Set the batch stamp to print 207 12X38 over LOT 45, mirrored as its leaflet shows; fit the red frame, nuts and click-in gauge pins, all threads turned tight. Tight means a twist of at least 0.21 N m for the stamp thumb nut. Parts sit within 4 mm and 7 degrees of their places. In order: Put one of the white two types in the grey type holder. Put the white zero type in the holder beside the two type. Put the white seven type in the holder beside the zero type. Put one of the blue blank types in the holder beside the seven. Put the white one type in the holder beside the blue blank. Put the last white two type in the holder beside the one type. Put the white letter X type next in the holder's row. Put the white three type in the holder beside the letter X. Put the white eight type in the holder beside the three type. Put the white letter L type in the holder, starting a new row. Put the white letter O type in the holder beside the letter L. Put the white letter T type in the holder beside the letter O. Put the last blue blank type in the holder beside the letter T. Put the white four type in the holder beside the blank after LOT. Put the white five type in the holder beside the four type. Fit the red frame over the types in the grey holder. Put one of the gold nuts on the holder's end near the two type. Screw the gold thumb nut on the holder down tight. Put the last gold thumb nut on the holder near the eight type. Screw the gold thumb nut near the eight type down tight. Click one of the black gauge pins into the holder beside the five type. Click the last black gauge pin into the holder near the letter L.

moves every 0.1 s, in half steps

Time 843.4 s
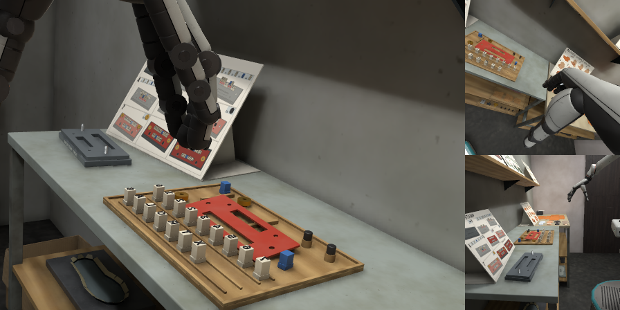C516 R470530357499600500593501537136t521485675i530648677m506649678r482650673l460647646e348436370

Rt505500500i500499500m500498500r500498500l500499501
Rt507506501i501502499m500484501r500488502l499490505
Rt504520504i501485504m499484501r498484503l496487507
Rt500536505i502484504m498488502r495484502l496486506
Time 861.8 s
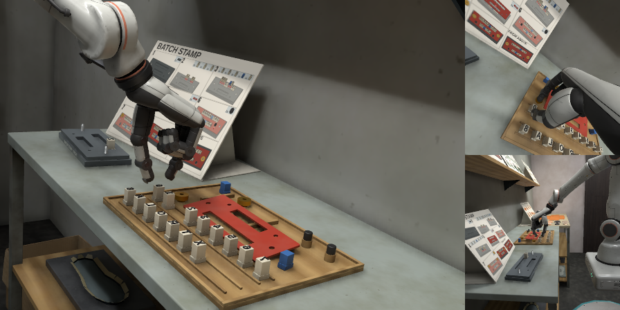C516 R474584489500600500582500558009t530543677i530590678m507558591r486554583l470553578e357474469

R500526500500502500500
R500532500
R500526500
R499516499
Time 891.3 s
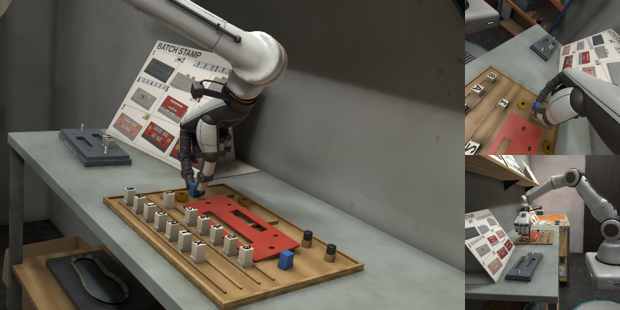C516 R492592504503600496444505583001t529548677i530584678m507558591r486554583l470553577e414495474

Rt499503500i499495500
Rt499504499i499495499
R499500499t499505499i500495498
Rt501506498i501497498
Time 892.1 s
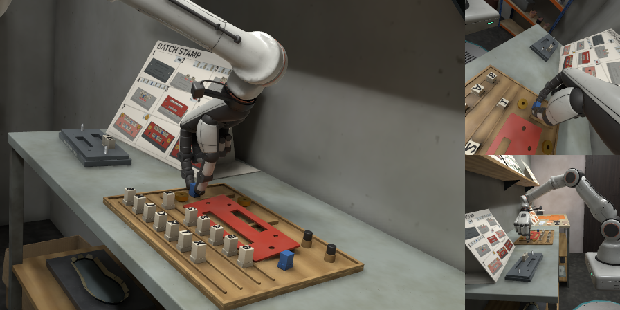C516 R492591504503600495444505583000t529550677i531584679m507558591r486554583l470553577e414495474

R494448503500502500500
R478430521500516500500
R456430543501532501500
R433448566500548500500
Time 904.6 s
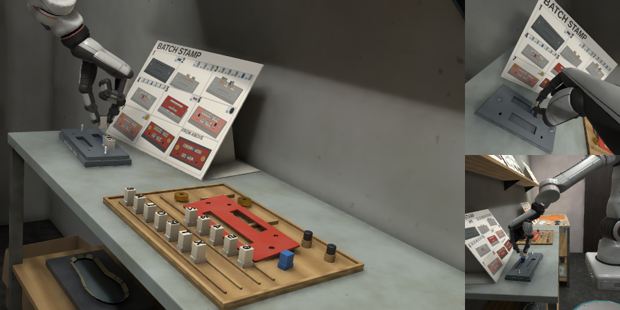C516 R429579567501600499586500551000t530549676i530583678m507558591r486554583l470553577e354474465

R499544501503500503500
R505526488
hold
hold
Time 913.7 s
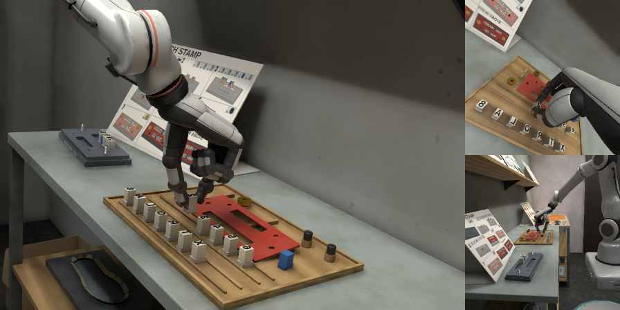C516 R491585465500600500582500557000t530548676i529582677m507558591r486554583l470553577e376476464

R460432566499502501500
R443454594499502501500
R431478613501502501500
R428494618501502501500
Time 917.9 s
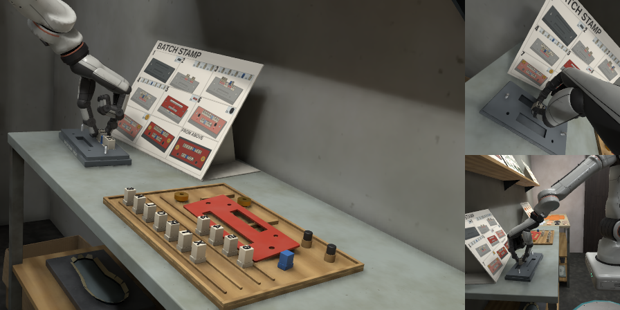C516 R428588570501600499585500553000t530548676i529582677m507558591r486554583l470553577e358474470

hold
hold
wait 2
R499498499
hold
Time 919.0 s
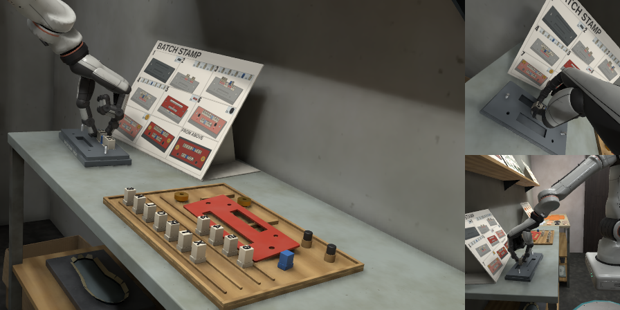C516 R428588570501600499585500553006t533545676i529587677m507558591r486554583l470553577e357474470

Rt500498501i500506500
Rt496501501i501502501
Rt495502501i502499501
hold
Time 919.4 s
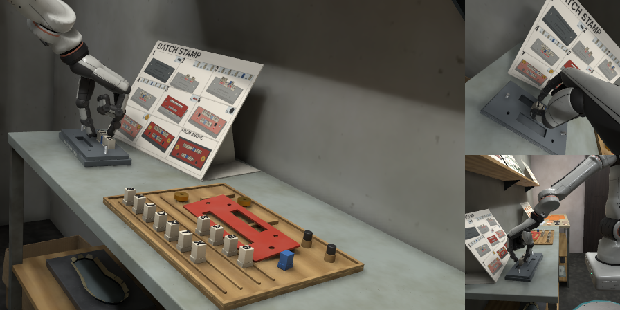C516 R428588570501600499585500553010t531544677i529591678m507558591r486554583l470553577e357474470

Rt498500500
hold
Rt499500500
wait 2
R500474497
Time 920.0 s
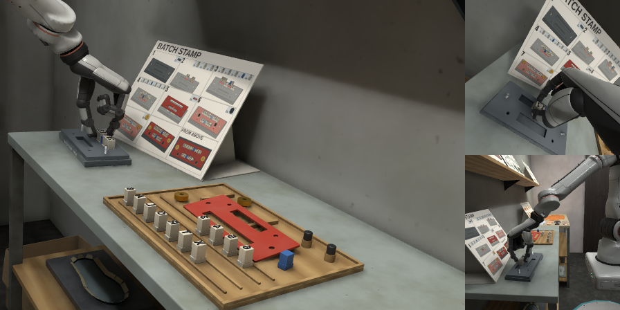C516 R428588570501600499585500553009t529544677i530590678m507558591r486554583l470553577e357474470

R504450490
R526448459500498500500
R550462424
R567476399
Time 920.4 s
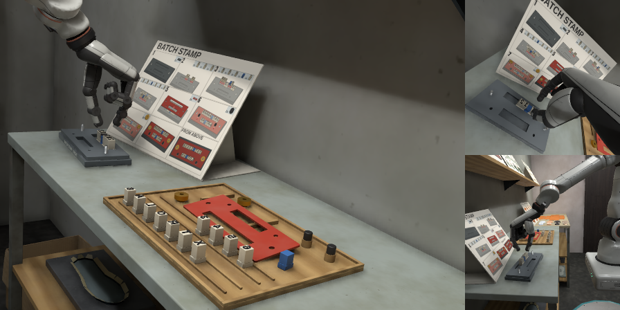C516 R435578559501600500584500554009t529544677i530590678m507558591r486554583l470553577e352474463

R571488392
R575494387500500500500
R573494386499498499500
R569494387
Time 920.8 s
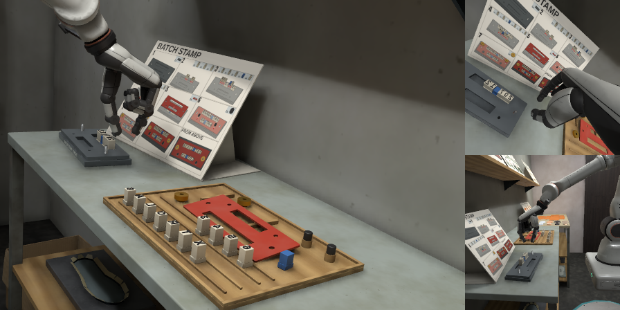C516 R451577535500600501583500555009t529544677i530590678m507558591r486554583l470553577e345475461

R569496387
R569496385
R567498380
R560500382497498500500
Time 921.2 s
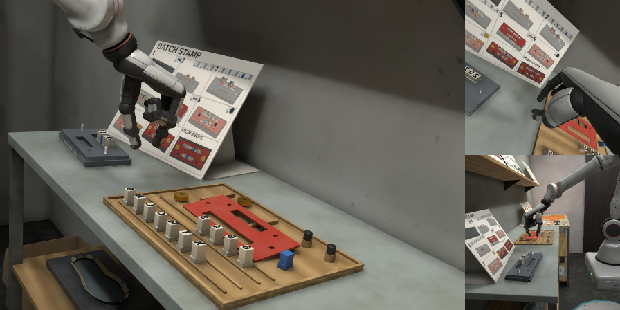C516 R465576511500600501583499555009t529544677i530590678m507558591r486554583l470553577e345474466

R560500379
R557502377
R553502375
R550502376
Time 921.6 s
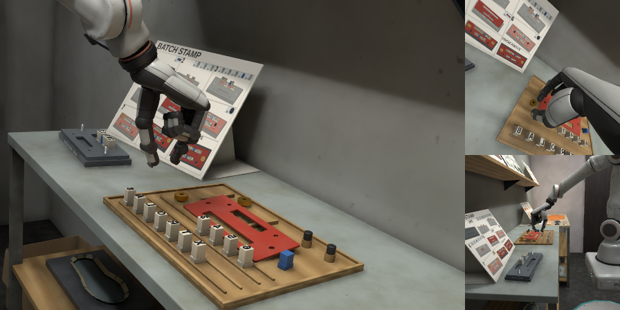C516 R477576484500600501583499556009t529544677i530590678m507558591r486554583l470553577e355474469

R549504374496498499500
R543506377
R542506376
R542504376497500500500
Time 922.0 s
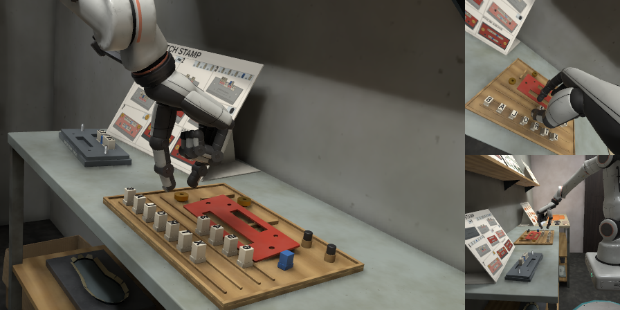C516 R487577457501600501582499557009t529544677i530590678m507558591r486554583l470553577e369475465

R540506378
R539510382
R534516396499498501500
R523528429
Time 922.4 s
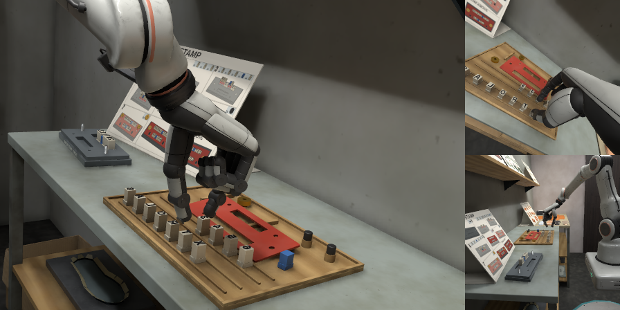C516 R495580433500600501581499558009t529544677i530590678m507558591r486554583l470553577e384479455

R510536471
R503526494
hold
hold
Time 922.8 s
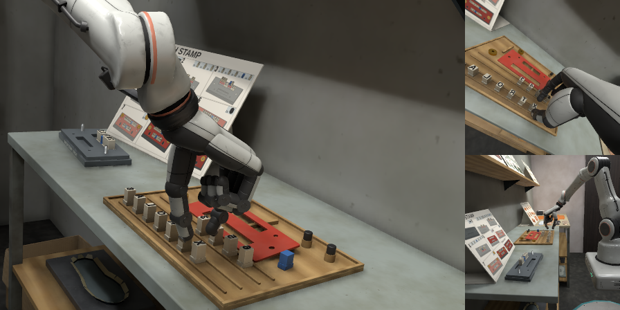C516 R496584431499600501581500558009t529544677i530590678m507558591r486554583l470553577e388481452

hold
hold
hold
R497498503
hold
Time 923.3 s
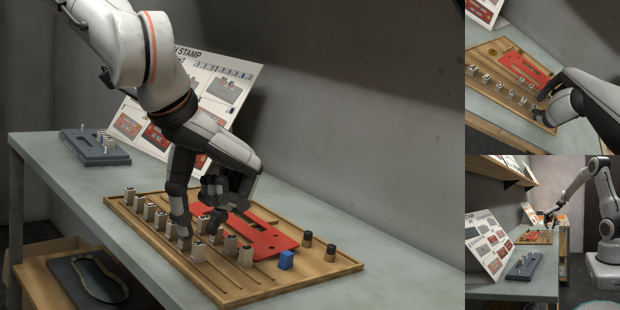C516 R496584431500600501582500558009t529544677i530590678m507558591r486554583l470553577e388481453

hold
hold
R500512503499502499500
R500526503
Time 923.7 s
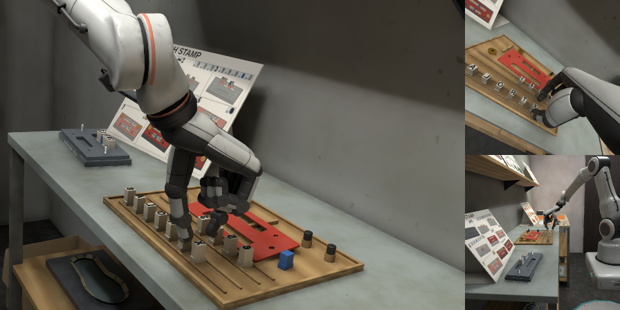C516 R496586431500600500582500557009t529544677i530590678m507558591r486554583l470553577e388481453

R500532503
R500526500
R499514501
hold
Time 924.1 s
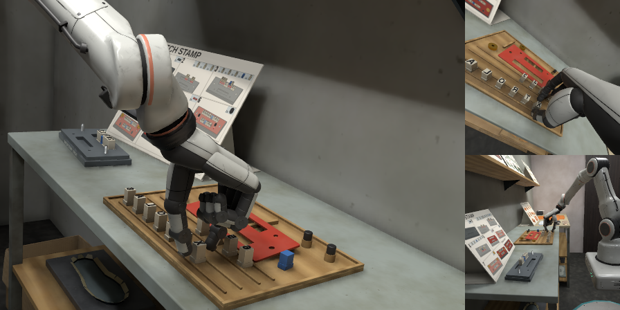C516 R496591432500600500582500557009t529544677i530590678m507558591r486554583l470553577e390482452

hold
hold
Rt500505500i500493500
hold
hold
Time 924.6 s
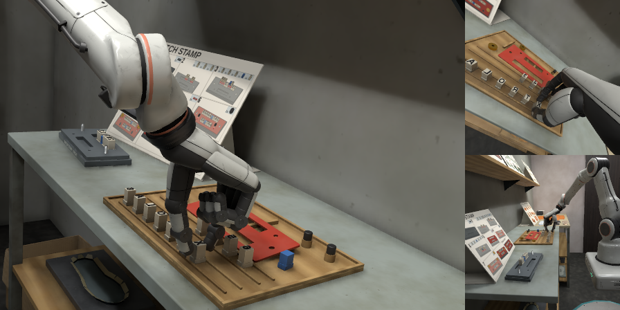C516 R496591432500600500582500557002t529547677i530585678m507558591r486554583l470553577e389482452

Rt500502500i500498500
Rt499503500i500497500
Rt499504500i500496500
R500500500t499504499i500495499
Rt499505499i500495498
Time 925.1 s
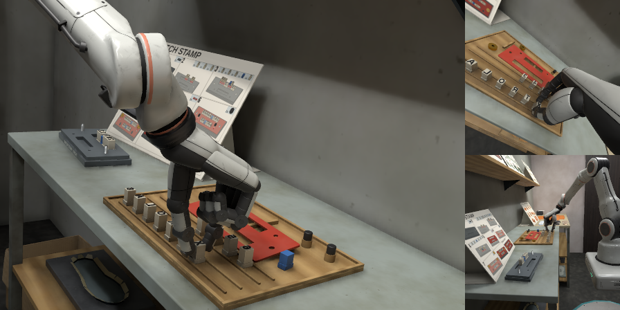C516 R496591432500600500582500557000t529549678i530583679m507558591r486554583l470553577e389482452

Rt500505498i500497498
Rt502505498i499499499
hold
hold
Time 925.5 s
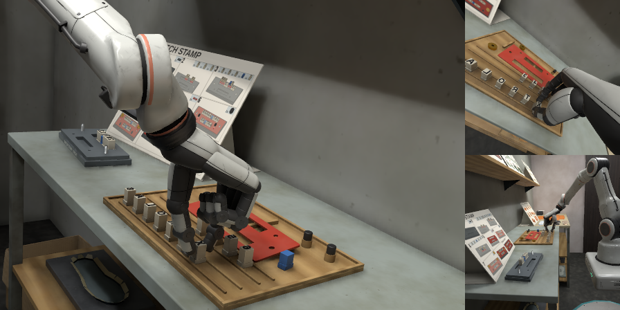C516 R496591431500600500582500557000t529550677i530584678m507558591r486554583l470553577e390482452

R499472501
R496446507
R487428532500502500500
R476432562
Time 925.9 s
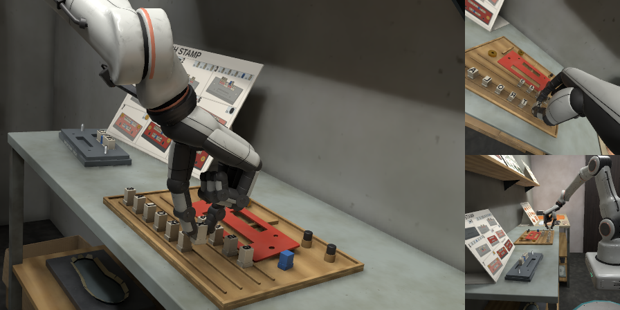C516 R496582434500600500582500557000t530550677i529584678m507558591r486554583l470553577e385479455

R465452595500502500500
R458478618
R454492626500502500500
R455494624
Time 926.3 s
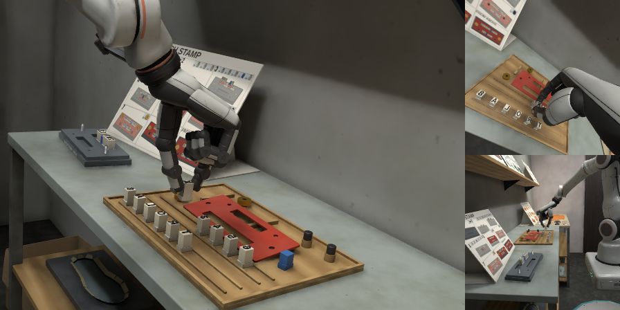C516 R487575457501600499583500555000t530550677i529584678m507558591r486554583l470553577e370475465

R455494624501502501500
R453494627
R450492624503502500500
R450494622
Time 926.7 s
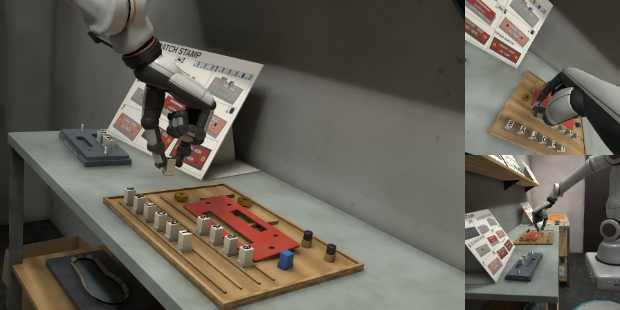C516 R477574485500600499584500554000t530550677i529584678m507558591r486554583l470553577e355474469

R448496620
R445498618501502501500
R441498619
R438498619503502500500
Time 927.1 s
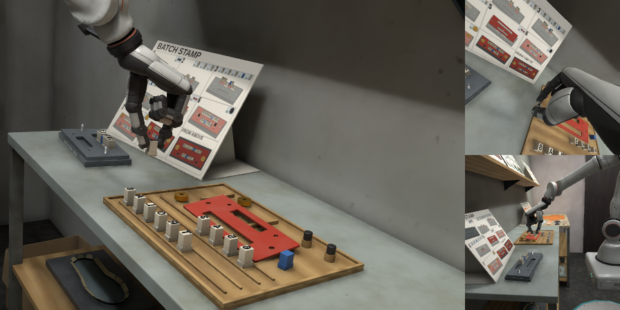C516 R466574510501600498585501552000t530550677i529584678m507558591r486554583l470553577e345475466

R437500618504502501500
R434500615504502501500
R431502613
R429502611504502501500
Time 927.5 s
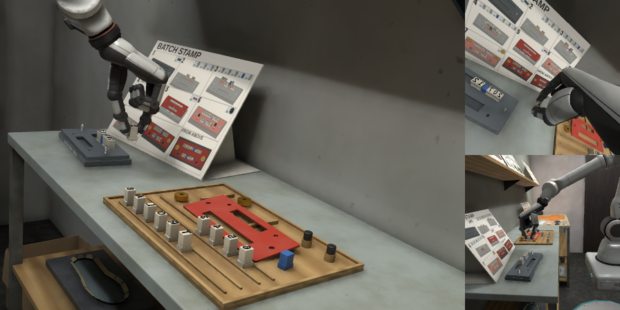C516 R453574533501600498586500551000t530550677i529584678m507558591r486554583l470553577e344475460

R429504611
R429504611503502503500
R428504610
R429508606503502503500
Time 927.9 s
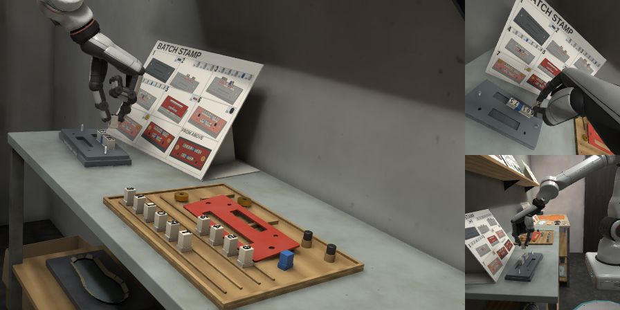C516 R436575560501600499587500550000t530550677i529584678m507558591r486554583l470553577e351474461

R436520595
R450536573501502501500
R476544532
R499542501
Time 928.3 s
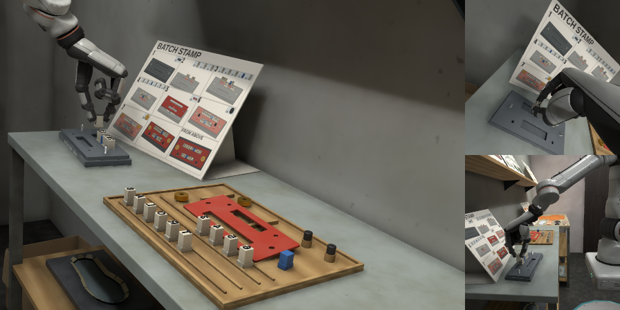C516 R425581576502600498588499548000t530550677i529584678m507558591r486554583l470553577e358474471

R507526490
R504508493
R501500496501500501500
hold
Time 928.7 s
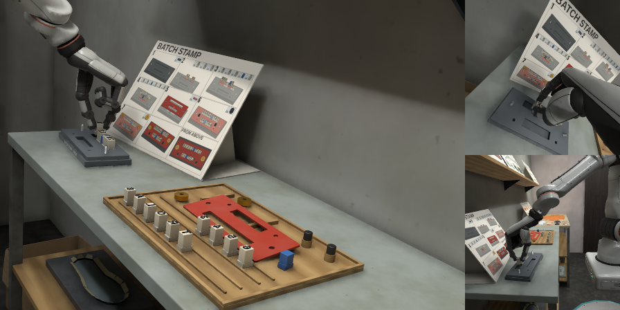C516 R425585575501600499587500549000t530550677i529584678m507558591r486554583l470553577e358474471

hold
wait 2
R501498496
hold
hold
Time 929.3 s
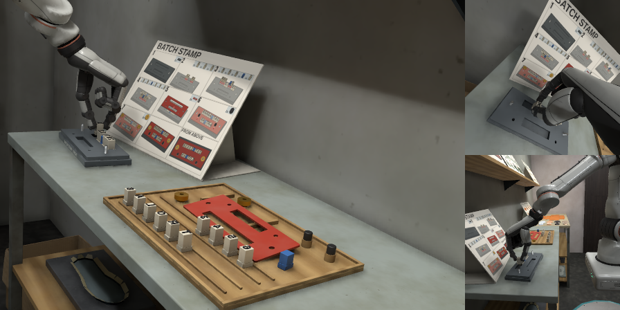C516 R426585574500600500587500549000t530550677i529584678m507558591r486554583l470553577e358474471

hold
R501500493501492499500
R501502490500486497500
R501502493
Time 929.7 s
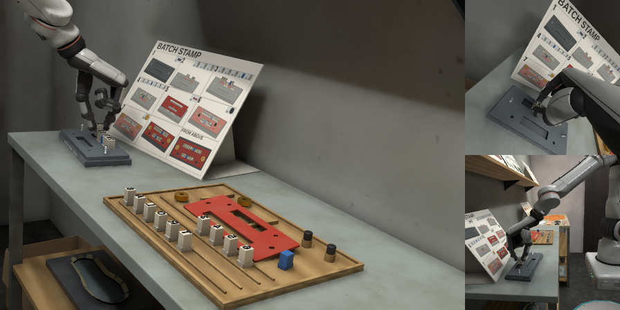C516 R426585573502600499584499554000t530550677i529584678m507558591r486554583l470553577e357474470

R501504499
R503506500
R503508500
R503508500
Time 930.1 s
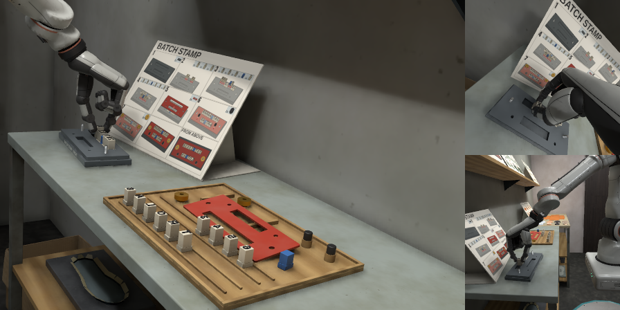C516 R426587574502600499584499554000t530550677i529584678m507558591r486554583l470553577e358474471

R501508499
R501506496
R501504496
R500502497501500499500
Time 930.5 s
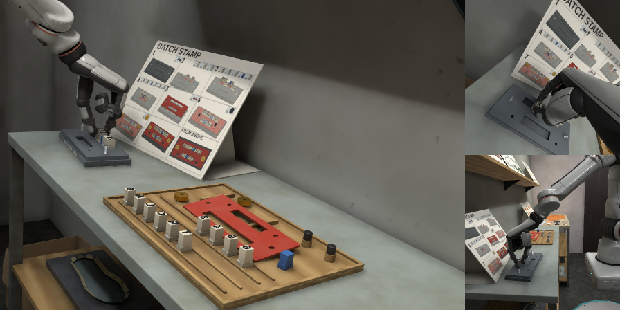C516 R426588573502600500584499554000t530550677i529584678m507558591r486554583l470553577e358474471

hold
hold
hold
Rt503493500i500507500
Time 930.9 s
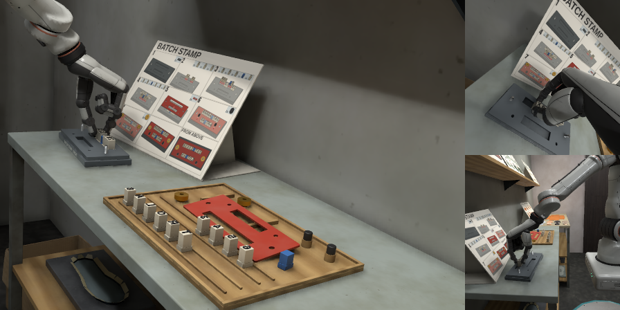C516 R426589573502600500584498554000t530550677i529585678m507558591r486554583l470553577e358474471

Rt505490500
Rt505489500i500507500
Rt499498500i500501500
Rt496503501i500499500
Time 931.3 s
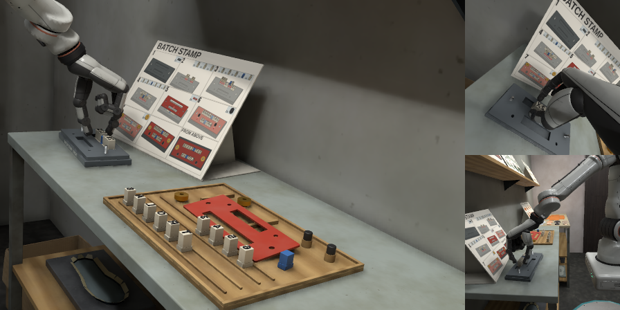C516 R426589573502600500584498554012t533541677i529591678m507558591r486554583l470553577e358474471

Rt495504501i500498500
Rt497502500
hold
hold
R500474497
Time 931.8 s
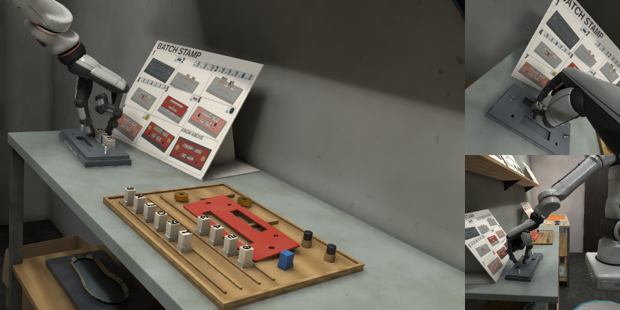C516 R426589573502600500584498554009t530544677i529590678m507558591r486554583l470553577e358474471

R505452491
R525448460
R544462424499498501500
R559478402
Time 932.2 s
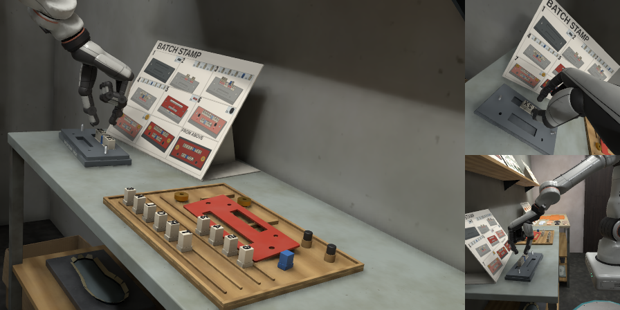C516 R430580568502600500584498554009t529544677i529590678m507558591r486554583l470553577e353474463

R565486392
R565492389500500500500
R568494386
R568494389497498500500
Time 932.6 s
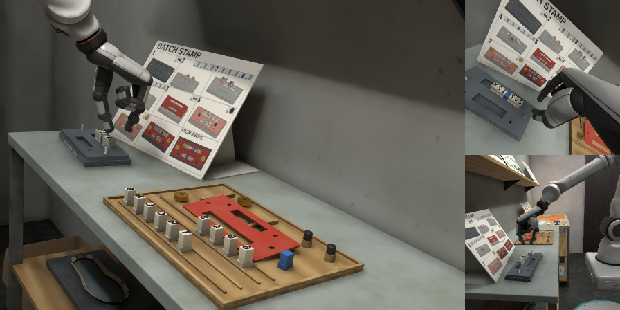C516 R445577542501600501584499555009t529544677i529590678m507558591r486554583l470553577e344475459

R568496389
R567498390
R565500389
R568500386
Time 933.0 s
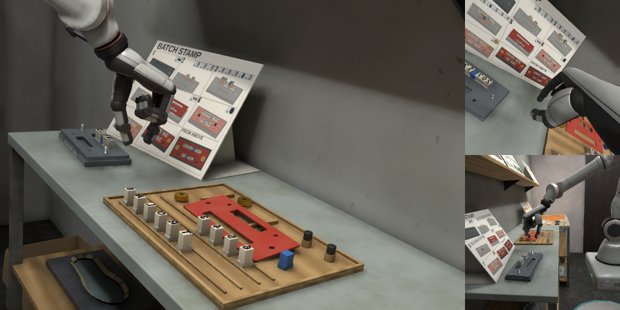C516 R460576518500600501583499556009t529544677i529590678m507558591r486554583l470553577e343475465

R568500389497498500500
R568502386
R568502386
R565504389
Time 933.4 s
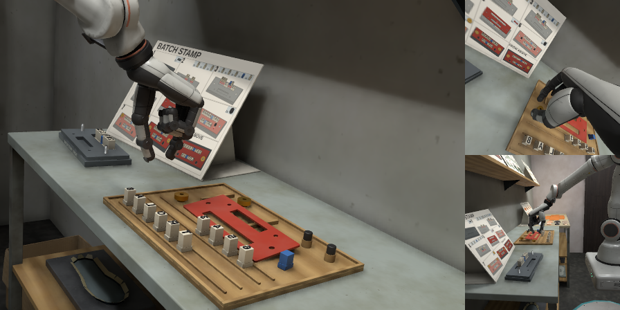C516 R475576494500600502583499556009t529544677i529590678m507558591r486554583l470553577e354474469

R565504392
R565506392496498499500
R565506392
R560510398
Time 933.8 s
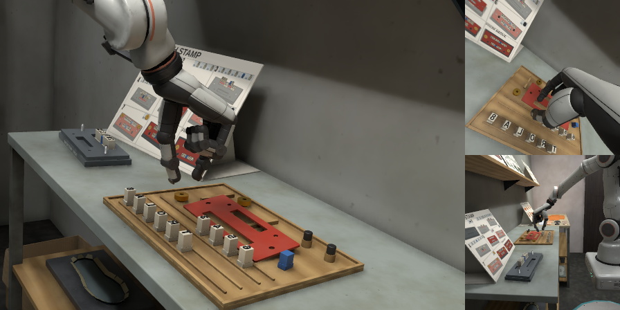C516 R487577473500600501582500557009t529544677i529590678m507558591r486554583l470553577e371475466

R555516409
R534528442
R516536474
R503524494499500499500
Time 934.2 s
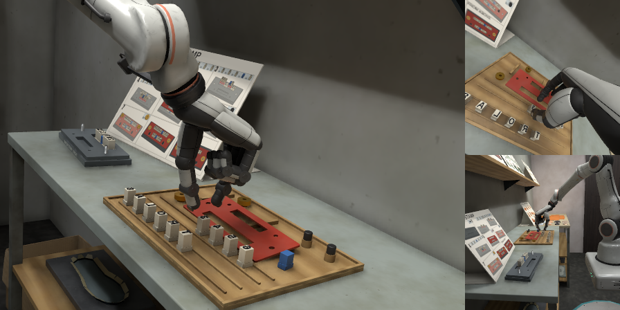C516 R497583456500600501582500557009t529544677i529590678m507558591r486554583l470553577e383478461

R499508501
hold
hold
R499498501
